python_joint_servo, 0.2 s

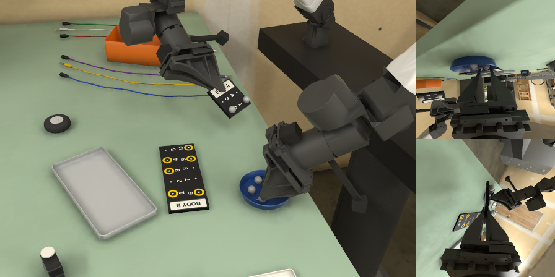R joints 12 48 68 61 30 -6, 447 -69 97, -16 85 -50, -26 46 85, 5. L joints 14 14 134 -17 75 -13, 457 168 26, 64 -42 -64, 55 83 1, 19. Camera 776 644 563, -32 -73 -60, -93 38 3
right.servo_j([0.211, 0.834, 1.193, 1.065, 0.527, -0.112])
right.gripper.move(0.005)
left.servo_j([0.240, 0.250, 2.344, -0.302, 1.311, -0.231])
left.gripper.move(0.019)

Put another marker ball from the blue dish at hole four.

right.gripper.move(0.000)
left.servo_j([0.240, 0.251, 2.344, -0.309, 1.311, -0.230])
